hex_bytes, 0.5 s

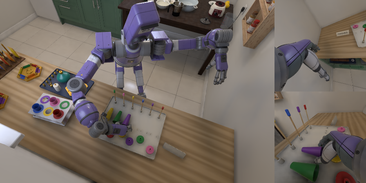R -33 915 356, 21 79 58, 94 1 -34, 46, tips 15 16 124, 24 77 125, 6 77 125, -10 40 66. L 486 644 573, 0 100 0, -15 0 99, 96, tips 15 12 123, 21 -106 124, 4 -106 125, -13 -107 122. Base. Camera 944, 4 83 56, 100 -5 0

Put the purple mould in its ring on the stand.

800800800800800800A618028008018007B18007F37F87FC800800800800800800800800800000800800800800800800800800800800800800800800800
